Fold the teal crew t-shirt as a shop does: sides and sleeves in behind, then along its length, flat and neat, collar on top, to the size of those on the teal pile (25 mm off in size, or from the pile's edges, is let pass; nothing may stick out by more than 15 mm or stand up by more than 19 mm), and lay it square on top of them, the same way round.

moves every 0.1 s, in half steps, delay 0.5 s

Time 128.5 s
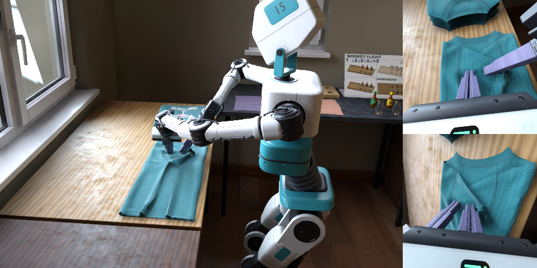C523 R480718694446584505584554493002e550632752 L466719695505584554600500491002e502650596

R511502499
R511502499e500494500
R510502500
R510500500
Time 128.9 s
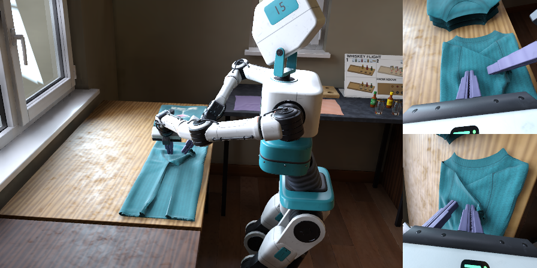C523 R482718694446584505584554493002e551632752 L466719695505584554600500491002e502650596

R511500499
R511502499
R510502500
R511502499
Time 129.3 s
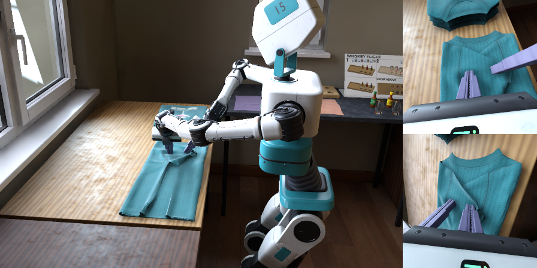C523 R485718694446584505584554493002e551632753 L466719695505584554600500491002e502651596

R511502499
R511502499
R511502499
R511502499
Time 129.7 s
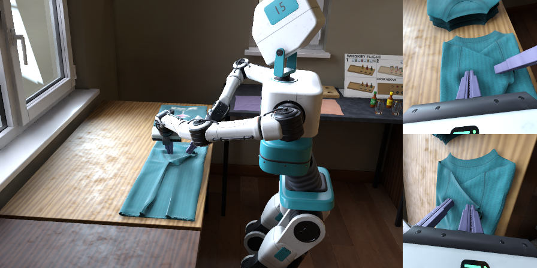C523 R487718694446584505584554493002e552632753 L466719695505584554600500491002e502651596

R510502500
R510502500
R511502499
R511500499
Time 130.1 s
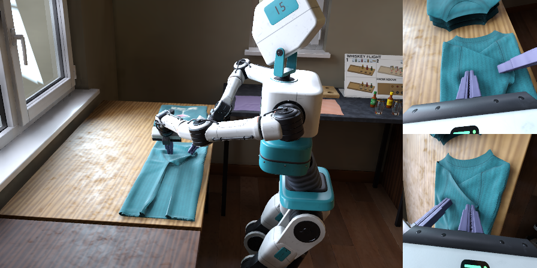C523 R490718693446584505584554493002e553632754 L466719695505584554600500491002e502651596

R511500499
R510502500
R510502500
R511502499
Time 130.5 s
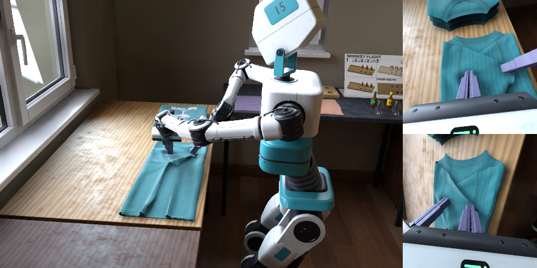C523 R492718693446584505584554493002e554632755 L466719695505584554600500491002e502651596

R511502499
R508500499
R510500500
R511502499
